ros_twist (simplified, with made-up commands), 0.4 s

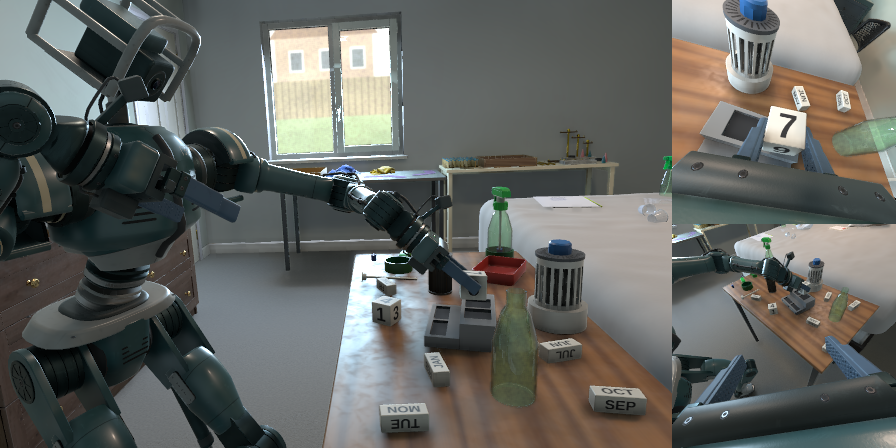R 383 -172 309, 23 81 -55, 97 -21 9, 110. L 617 245 110, 76 14 -63, 28 -95 12, 44. Base. Camera 802 -580 401, -48 85 -20, 88 48 -5

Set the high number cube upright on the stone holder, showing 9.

right_twist: {linear: {x: 0.000, y: 0.000, z: 0.000}, angular: {x: 0.00, y: 0.00, z: 0.00}}
right_gripper: {position: 0.110}
left_twist: {linear: {x: 0.016, y: 0.012, z: -0.040}, angular: {x: 0.19, y: 0.01, z: -0.13}}
left_gripper: {position: 0.034}
cmd_vel: {linear: {x: 0.000, y: 0.000}, angular: {z: 0.000}}
